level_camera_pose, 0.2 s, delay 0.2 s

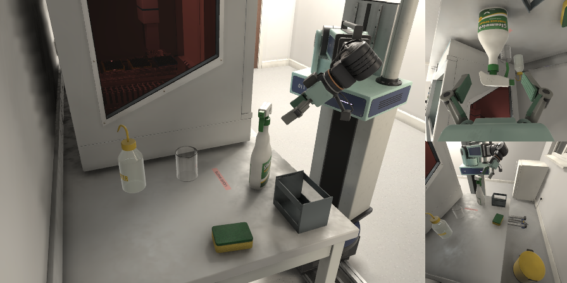R 212 389 870, -63 72 29, -40 2 -92, 96. Camera 646, 0 48 88, 100 0 0
R553597468437572529460502408096

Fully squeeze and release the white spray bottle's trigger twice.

R556591466440575527460500408096
